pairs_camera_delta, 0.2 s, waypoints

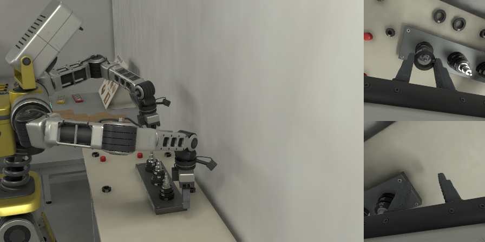R 13 259 1485, 0 94 34, 6 33 -94, 53. L -112 75 1781, 12 92 37, 36 31 -88, 38. Base. Camera 813, 0 -94 -33

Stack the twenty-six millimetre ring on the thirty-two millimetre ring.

R: position x=+0 y=+0 z=+0 | L: position x=-8 y=+6 z=-7 rotation rx=-0.1 ry=+0.0 rz=+0.2 grip=-8
